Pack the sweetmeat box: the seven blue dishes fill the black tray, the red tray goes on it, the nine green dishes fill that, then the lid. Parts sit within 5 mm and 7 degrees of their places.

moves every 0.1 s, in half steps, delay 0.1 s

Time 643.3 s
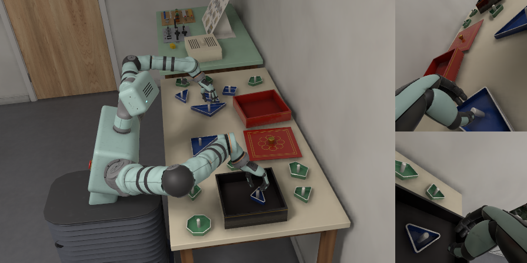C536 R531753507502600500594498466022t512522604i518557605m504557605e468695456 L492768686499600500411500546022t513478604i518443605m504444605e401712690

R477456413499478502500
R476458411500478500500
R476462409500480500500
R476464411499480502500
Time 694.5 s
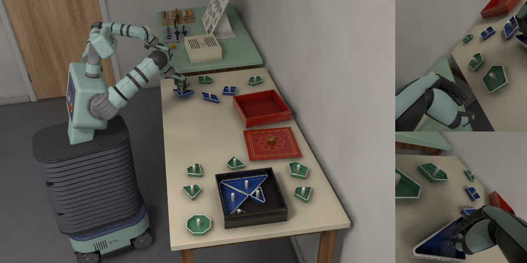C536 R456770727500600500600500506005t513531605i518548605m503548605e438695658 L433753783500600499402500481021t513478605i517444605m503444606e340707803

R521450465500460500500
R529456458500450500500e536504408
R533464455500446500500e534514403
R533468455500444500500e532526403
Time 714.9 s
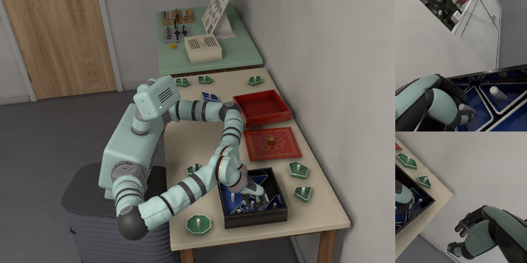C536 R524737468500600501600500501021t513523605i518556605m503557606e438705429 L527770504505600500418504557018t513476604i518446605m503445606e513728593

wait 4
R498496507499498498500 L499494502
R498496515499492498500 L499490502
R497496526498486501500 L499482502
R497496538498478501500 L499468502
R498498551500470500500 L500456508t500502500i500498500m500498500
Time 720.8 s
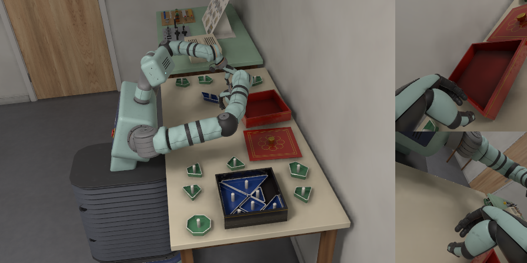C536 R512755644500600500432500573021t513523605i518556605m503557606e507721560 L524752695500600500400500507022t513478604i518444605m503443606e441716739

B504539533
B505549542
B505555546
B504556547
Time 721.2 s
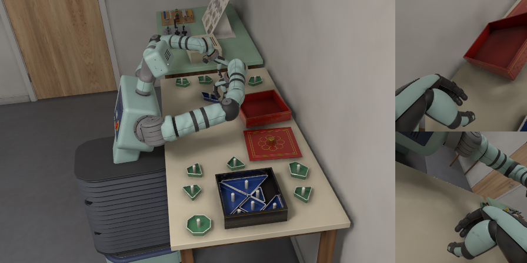C536 R507755677500600499424500565021t513523605i518556605m503557606e511721588 L513753729500600500400500496022t513478604i518444605m503443606e427716759

B504553546
B504546540
B504536530
B502522519
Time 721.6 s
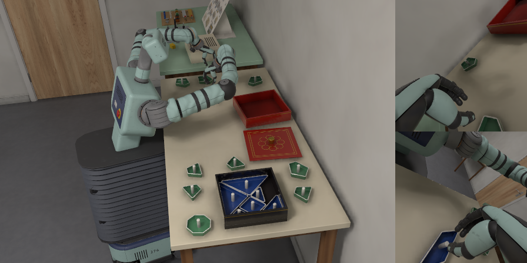C536 R495755713500600499416501555021t513523605i518556605m503557606e511721627 L495753765501600500401500483022t513478604i518444605m503443606e405716785

hold
hold
hold
hold
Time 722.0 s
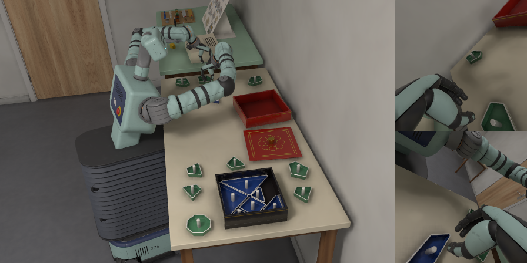C536 R494755717500600500415500553021t513523605i518556605m503557606e511721636 L492752769500600501402500481022t513478604i518444605m503443606e399716791

hold
hold
hold
hold
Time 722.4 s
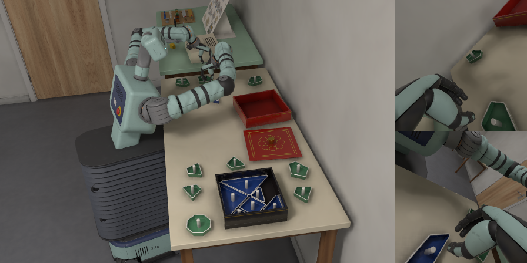C536 R493755718500600499415501553021t513523605i518556605m503557606e510721637 L492753771500600500402500481022t513478604i518444605m503443606e399716791

R499504496 L499496496
R499512498
R499520498
R500528494
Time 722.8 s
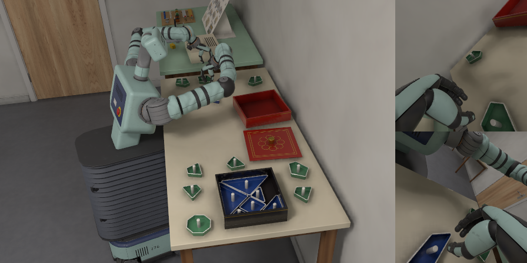C536 R493757718500600500415500553021t513523605i518556605m503557606e510722636 L492753770500600500402500481022t513478604i518444605m503443606e399716791

R504536491
R504540491
R502540491502502499500
R502538493
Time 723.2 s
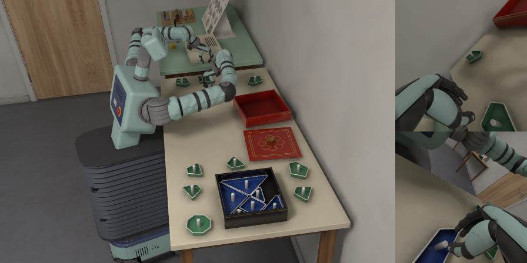C536 R494766717500600500415500553021t513523605i518556605m503557606e512727635 L492753770500600500402500481022t513478604i518444605m503443606e399716791

R500532494500500500500
R497526497t500505500i500497500m500496500
R498518499t500507500i500495500m500494500
R499512498i500495500m500494500
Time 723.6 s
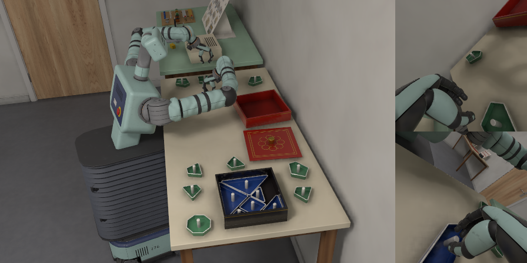C536 R494774716500600500416500554018t513525605i518555605m503555606e512732634 L492753770500600500402500481022t513478604i518444605m503443606e399716791

Rt500506500i500495500m500494500
Rt500506500i500495500m500494500
Rt500500499i500495500m500494500
Ri500494500m500499499
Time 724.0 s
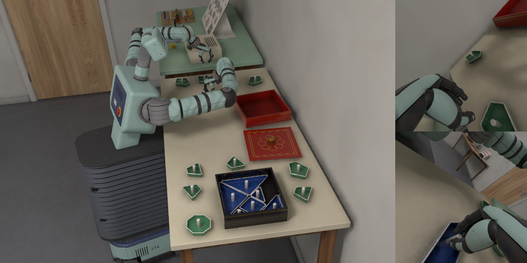C536 R495775716500600500416500554007t513530606i518549606m503549606e512734634 L492753770500600500402500481022t513478604i518444605m503443606e399716791

R499498496t500507498i500498499m501497498
Rt501513497i499497498m501497498
Rt501510498i499499499
Rt500508498
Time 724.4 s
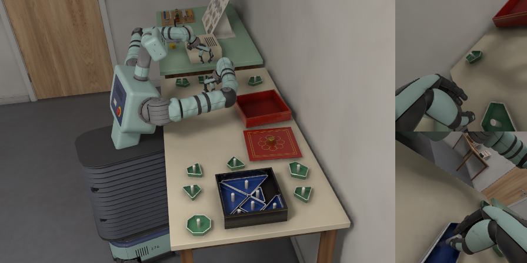C536 R495775716500600500416500554005t513531605i518548605m503548606e512734634 L492753770500600500402500481022t513478604i518444605m503443606e399716791

Ri500497499
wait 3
R498498499
hold
R498496499
hold
R498498499
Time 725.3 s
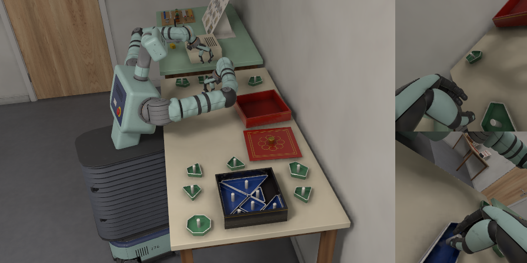C536 R494775716500600500416500554005t513531605i518548605m504549606e512734634 L492753770500600500402500481022t513478604i518444605m503443606e399716791

hold
R499488496
R499472498
R501456489500506500500e504472491
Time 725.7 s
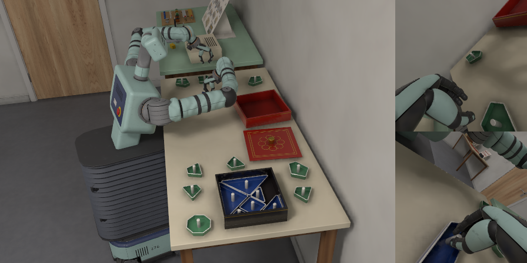C536 R494774716500600500416500554005t513531605i518548605m504549606e512733634 L492753770500600500402500481022t513478604i518444605m503443606e399716791

R505446474500514500500e508464471
R511444451500528500500t500508498e513464438
R516446427501542502500i500496498e516464404
R522450412501550502500t500509497m500495498e510462385
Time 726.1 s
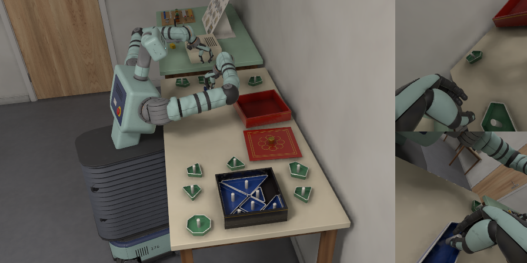C536 R496763709501600500425500567005t513531605i518548605m504549606e514726626 L492753770500600500402500481022t513478604i518444605m503443606e399716791

R525450407501556502500
R530458408499558502500
R533474411498556501500i499496499
R539486414498556501500
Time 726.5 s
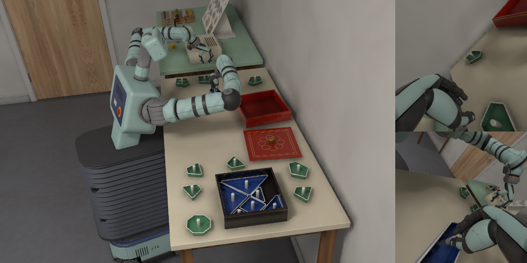C536 R503754689500600501460499591004t513532605i518548605m503549606e514716599 L492753770500600500402500481022t513478604i518444605m503443606e399716791

R548490415499556502500
R558492419501556502500
R564494421500556500500
R570494419498556501500
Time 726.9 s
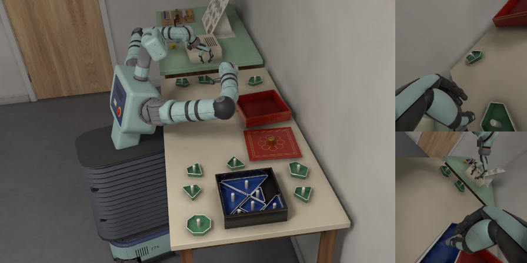C536 R515752671500600501502499600004t513532605i518548605m503549606e507712578 L492753770500600500402500481022t513478604i518444605m503443606e399716791

R575492416498556501500
R574492410498556499500e458488450
R571494407498556499500
R563494402499554498500
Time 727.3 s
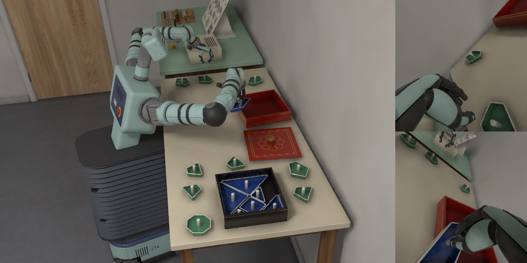C536 R531752652499600501544500590004t513532605i518548605m503549606e497710563 L492753770500600500402500481022t513478604i518444605m503443606e399716791

R558496398500554500500
R552494393498554501500
R545494391498554499500
R537494389498556499500
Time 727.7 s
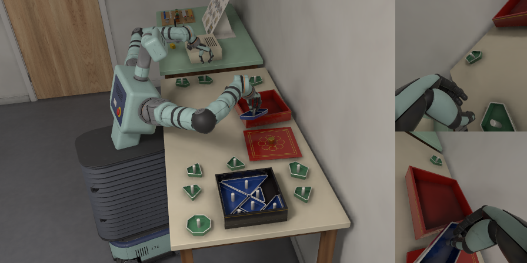C536 R544751629499600501577500564004t513532605i518548605m503549606e487710553 L492753770500600500402500481022t513478604i518444605m503443606e399716791

R528496388498556501500
R519496386498556501500
R511496388498558501500
R504496393498558501500
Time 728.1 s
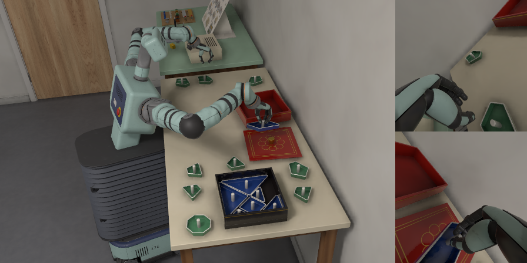C536 R550751605499600501597500526004t513532605i518548605m503549606e476710546 L492753770500600500402500481022t513478604i518444605m503443606e399716791

R497496397498556501500
R491496398496556501500
R484498403496558501500
R478498409498558501500e474504489
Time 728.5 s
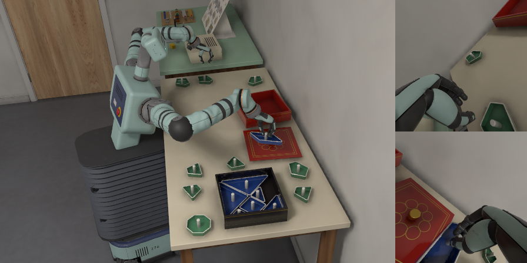C536 R550751584499600501599501488004t513532605i518548605m503549606e466709542 L492753770500600500402500481022t513478604i518444605m503443606e399716791

R473498414498556501500
R474498416498556501500
R474500418498558501500
R479500421498558501500
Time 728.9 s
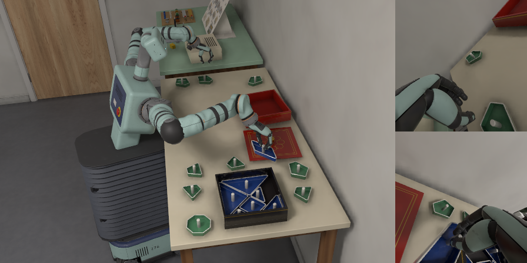C536 R544751562500600502582501442004t513532605i518548605m503549606e459709539 L492752770500600500402500481022t513478604i518444605m503443606e399716791

R487502418497558503500
R494502416497556503500
R505502415498556501500
R510502418498554501500
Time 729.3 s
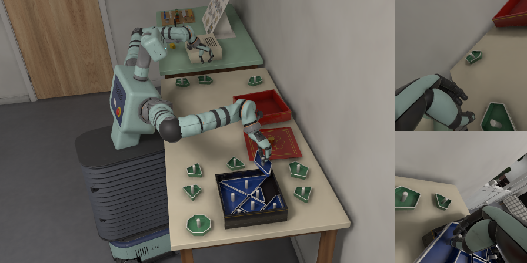C536 R542752544500600501549501413004t513532605i518548605m503549606e458708539 L492753770500600500402500481022t513478604i518444605m503443606e399716791

R512504426498548501500
R512504440498538501500
R510504455498528501500
R505504476498518501500
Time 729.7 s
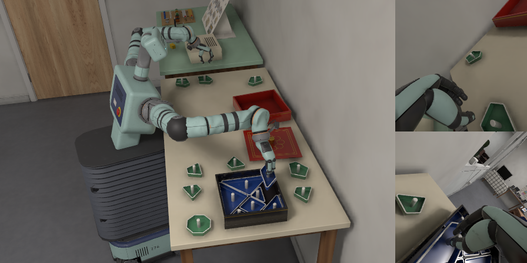C536 R545753528500600501518501402004t513532605i518548605m503549606e465708541 L492753770500600500402500481022t513478604i518444605m503443606e399716791

R502500491t499508498m501494497
hold
hold
hold
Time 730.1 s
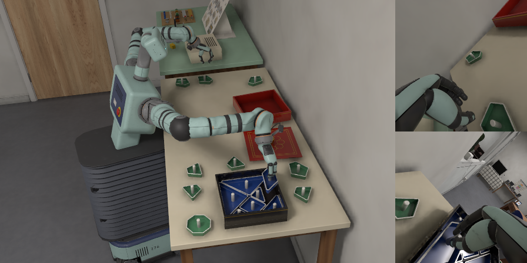C536 R546754526500600500512500401005t513531605i518548605m504548606e467709542 L492752770500600500402500481022t513478604i518444605m503443606e399716791

hold
hold
R499496504
hold
hold
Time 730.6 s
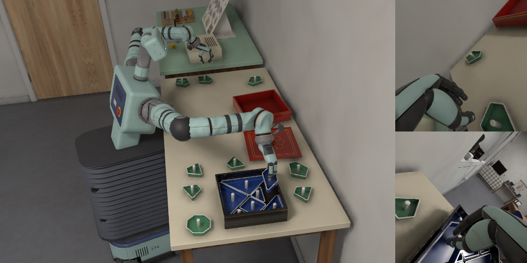C536 R546754527500600500513500401005t513531605i518548605m504548606e468709542 L492752770500600500402500481022t513478604i518444605m503443606e399716791

hold
R494496502501498502500
R494500502499496504500
R494504502499494502500
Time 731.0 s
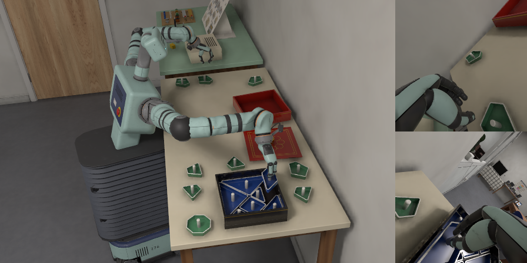C536 R546754527499600500514500401005t513531605i518548605m504548606e468709542 L492752770500600500402500481022t513478604i518444605m503443606e399716791

R494512502499494502500
R494526500
R496540501
R498544501
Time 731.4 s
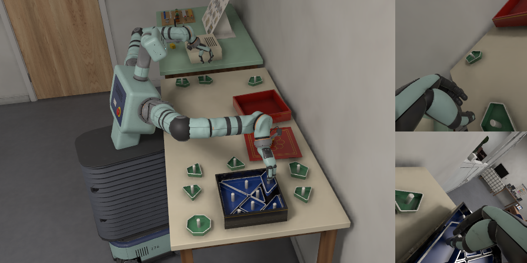C536 R545760527497600499517500401005t513531605i518548605m504548606e467709542 L492752770500600500402500481022t513478604i518444605m503443606e399716791

R498542501
R496532501
R496520501
R496506501
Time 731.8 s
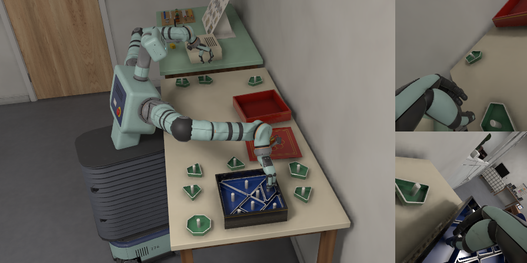C536 R545769527497600499517500401005t513531605i518548605m504548606e468710542 L492753770500600500402500481022t513478604i518444605m503443606e399716791

hold
hold
hold
Rt499504499i500499500m500497499 L509494489502508499500
R498496501t501500500i500500501m500499500 L522492477504516501500
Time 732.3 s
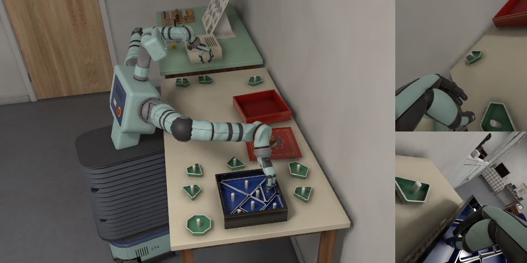C536 R545770527497600499517500401004t513531605i518548605m504548606e469710542 L492752770500600500402500481022t513478604i518444605m503443606e399716791

Rt500499500i500501500m500501500 L542494459509528502500
Rt500498500i500502500m500502500 L559496443515538500500
Ri500502499m500502499 L570498432516546497500
Rt500497500i500503500m500503500 L574500424515550496500
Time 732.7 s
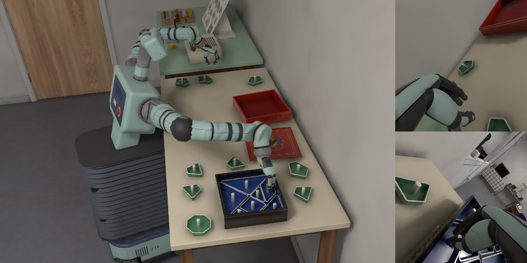C536 R545769527497600499517500401008t513529605i518549606m504550606e469710542 L501752761500600507400500501022t513478604i518444605m503443606e412719791

R498492499t500493499i500507500m500507499 L575502420515552496500
R496486499t499494499i500505500m500505499 L575504420517552493500
R496472501t499496499m500502499 L575506420516550489500
R499458504500498500500 L575506420513550488500
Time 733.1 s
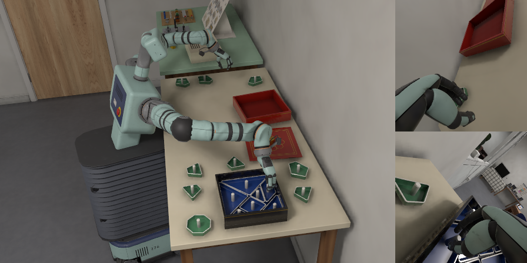C536 R545769527497600499517500401019t513524605i518555605m503556605e468710542 L519753745507598518408499539022t513478604i518444605m503443606e433725784

R500454515499490502500t500499500i500501500m500501500e499506498 L573508421513552488500
R502458529499480502500 L568512420513552486500
R507470546499466504500 L555512417512550484500
R508482562498454507500 L541512417510550485500
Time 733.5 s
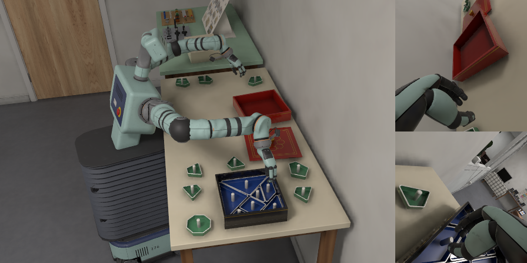C536 R546760530496600498525499403021t513522604i518556605m503557605e467710542 L536755727522595523430500572022t513478604i518444605m503443606e451731772

R511488572496446507500 L521512421508548483500
R511490574496444507500 L505512426506546484500
R510490576496444507500 L513512438504540486500
R510492576496442507500 L528514452503532489500
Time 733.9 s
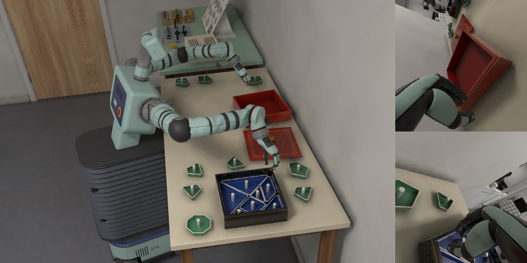C536 R548758544492599493560499420022t513522605i518556605m503557605e466709541 L543759709540590517461500592022t513478604i518444605m503443606e459737762

R512494578495442506500 L535512469502522491500
R510496578493442504500 L530508481500514494500
R510494578493442504500 L514502492
R510494576495444504500 L502498499
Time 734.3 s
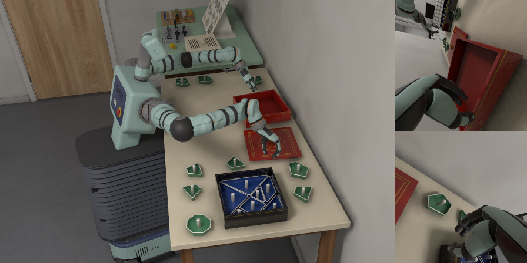C536 R551757561492598484588499453022t513522605i518556605m503557605e468709542 L551762701548587511479500598022t513478604i518444605m503443606e465740753

R508496577494442502500
R508498577492442500500
R510498576492442500500
R510498576494444500500
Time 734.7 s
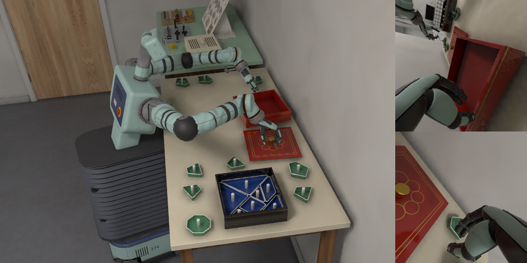C536 R553757576498597476600500490022t513522605i518556605m503557605e471710543 L551762700549587510479500598022t513478604i518444605m503443606e465741752

R508498577493444498500
R508500577493442496500
R508500577493442496500
R509500574493444496500
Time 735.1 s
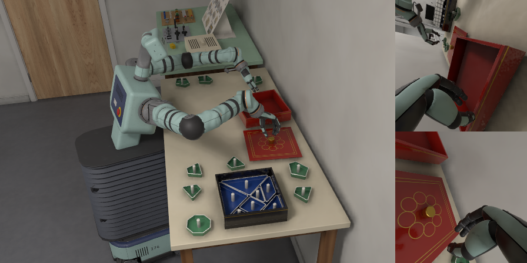C536 R556757592510595471594500533022t513522605i518556605m503557605e476711546 L551762700549587510479500598022t513478604i518444605m503443606e465741752

R509500574494444495500
R509500574496442495500
R507502575496442493500e536504525
R507504575495442491500
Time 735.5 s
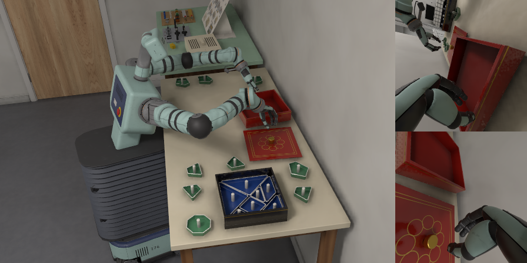C536 R559758611527593475567501574022t513522605i518556605m503557605e483712550 L551762700549587510479500598022t513478604i518444605m503443606e465741752

R505502574497442490500
R504504572498444492500
R502504572498444492500
R500504571500444492500
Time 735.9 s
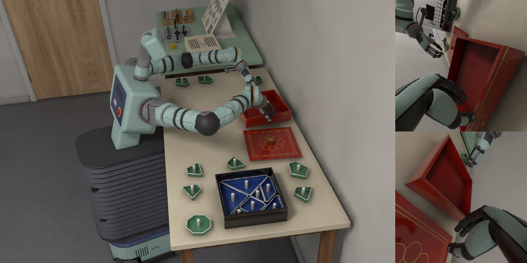C536 R561760628541590487529501596022t513522605i518556605m503557605e491714555 L551762700549587510479500598022t513478604i518444605m503443606e465740752

R498504565502448491500
R500506556502456491500
R502504541500466494500e530516531 L496496501
R500502529501476496500e522510525
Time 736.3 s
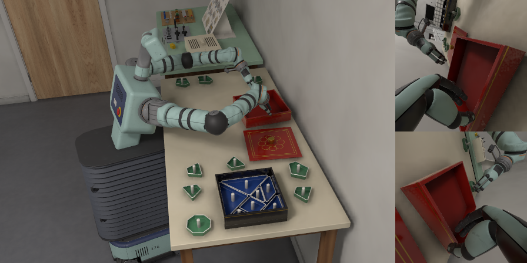C536 R562762643548588505490500600022t513522605i518556605m503557605e498718562 L551762700549587510479500598022t513478604i518444605m503443606e465740752

R499500517501488496500
R497498505499496498500
hold
hold
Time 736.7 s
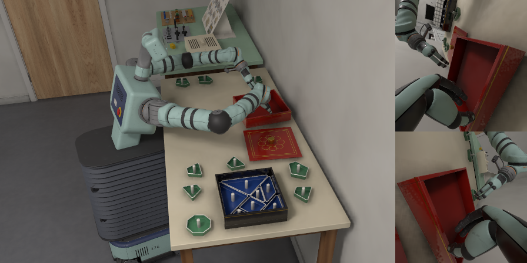C536 R563763647549587510479500598022t513522605i518556605m503557605e501719565 L551762701549587510479500598022t513478604i518444605m503443606e465740752

R498496501
hold
L497496503
L495496506
L495496506
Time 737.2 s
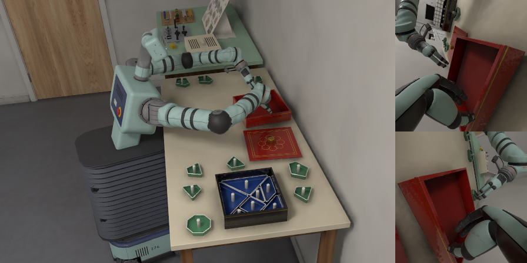C536 R563763647549587510479500598022t513522605i518556605m503557605e501719565 L551762701549587510479500598022t513478604i518444605m503443606e465741752

hold
hold
R496498501 L496498501
R496508499 L496504499
R495520497502502499500 L495512497
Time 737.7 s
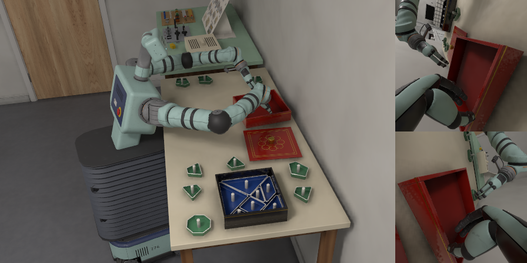C536 R562763647549587510479500598022t513522605i518556605m503557605e501719565 L551762701549587510479500598022t513478604i518444605m503443606e465741753

R496532499 L496522495
R496538501 L497528497
R496534501 L496532499
R496524501t500503500i500497500m500498500 L496530499t500497500i500503500m500504500
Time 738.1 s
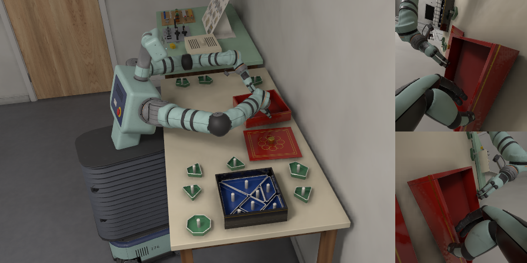C536 R562770646549587511480499598022t513522605i518556605m503557605e501722564 L551767700549587510479500598022t513478604i518444605m503443606e464744753

R496510501t500506500i500495500m500495500 L496522501t500494500i500505500m500506500
L496516501i500505500m500506500
R498496501t500505500i500495500m500495500 Lt500495500i500506500m500506500
Rt500505500i500495500m500495500 L496500501t500496500i500506500m500506500
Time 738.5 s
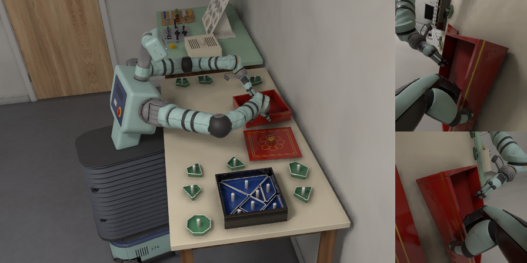C536 R562774646549587511480499598014t513527605i518552605m503553605e501724564 L551773700549587510479500598013t513474605i518448606m503448606e464747753

Rt500505500i500495500m500495500 Lt500496500i500506500m500506500
Rt500505500i500495500m500495500 Lt500495500i500506500m500506499
Rt500500499i500499500m500495500 Lt500499500m500502499
Rt500505498i499496498m500499499 Lt500492497i499506497m501504497
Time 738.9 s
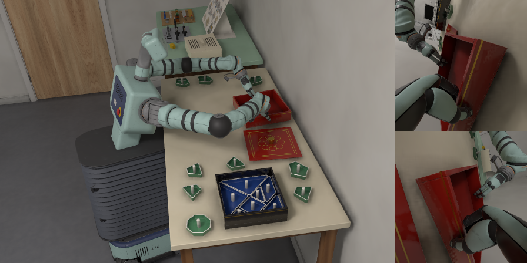C536 R562774646549587511480499598005t513531605i518548606m503548606e501724564 L551774700549587510479500598004t513470605i518453606m503453606e463748753

Rt501512496i499492497m500497498 Lt501485494i499509495m501506496
Rt502519493i499488495m500495497 Lt502481492i498512494m501508496
Rt502519492i499488495m500494497 Lm500507497
Ri499487495 Lm500508497
